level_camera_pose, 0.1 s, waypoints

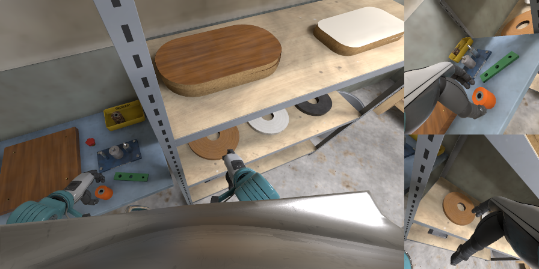R 88 575 177, 0 100 0, -9 0 100, 96, tips 15 -12 123, 21 106 124, 4 106 125. L -364 635 137, 0 100 0, 4 0 -100, 55, tips 15 -12 124, 21 -82 126, 4 -82 125. Base. Camera 702, 0 87 50, 100 0 0
R522644294500600500491500600096t500500500i500500500m500500500 L409659284500600500504500400055t500500500i500500500m500500500 B500500500

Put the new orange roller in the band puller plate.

L409659284500600500504500400054t500497500i500503500m501502500
